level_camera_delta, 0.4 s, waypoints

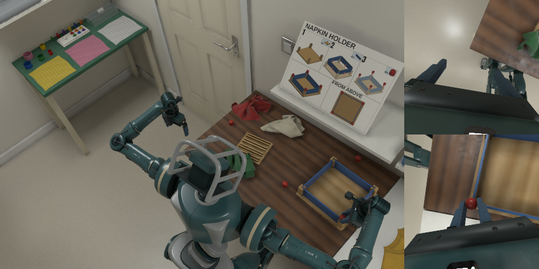R 385 1512 679, -42 88 21, 44 0 90, 26. L -328 1410 1159, -1 100 0, 81 1 -59, 110. Base. Camera 2369, -11 78 61, 99 14 0

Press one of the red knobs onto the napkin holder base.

R500502500500500500475 L500500500
